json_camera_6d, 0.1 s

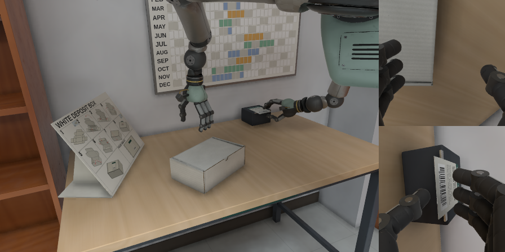R 411 -77 1371, -69 10 72, -18 -98 -3, 26, tips 0 -23 145, 23 21 146, 0 21 146, -23 21 147. L 17 -16 994, -1 91 41, -74 -28 61, 90, tips 0 55 145, 23 -52 147, 0 -53 147, -23 -52 147. Base. Camera 511, -6 -94 -35
{"right": {"position": [0.411, -0.077, 1.371], "rotation": [-0.701, 0.153, -0.697, -0.182, -0.983, -0.033], "gripper": 0.026, "thumb": [0.000, -0.023, 0.145], "index": [0.023, 0.021, 0.146], "middle": [0.000, 0.021, 0.146], "ring": [-0.023, 0.021, 0.147]}, "left": {"position": [0.017, -0.016, 0.994], "rotation": [-0.671, 0.301, -0.678, -0.742, -0.284, 0.608], "gripper": 0.090, "thumb": [0.000, 0.055, 0.145], "index": [0.023, -0.052, 0.147], "middle": [0.000, -0.053, 0.147], "ring": [-0.023, -0.052, 0.147]}, "base": [0.000, 0.000, 0.000]}

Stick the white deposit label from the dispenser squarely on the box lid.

{"right": {"position": [0.401, -0.074, 1.381], "rotation": [-0.696, 0.185, -0.694, -0.156, -0.982, -0.105], "gripper": 0.026, "thumb": [0.000, -0.023, 0.145], "index": [0.023, 0.021, 0.146], "middle": [0.000, 0.021, 0.146], "ring": [-0.023, 0.021, 0.147]}, "left": {"position": [0.017, -0.016, 0.994], "rotation": [-0.671, 0.301, -0.678, -0.742, -0.284, 0.608], "gripper": 0.091, "thumb": [0.000, 0.055, 0.145], "index": [0.023, -0.053, 0.147], "middle": [0.000, -0.053, 0.147], "ring": [-0.023, -0.053, 0.147]}, "base": [0.000, 0.000, 0.000]}
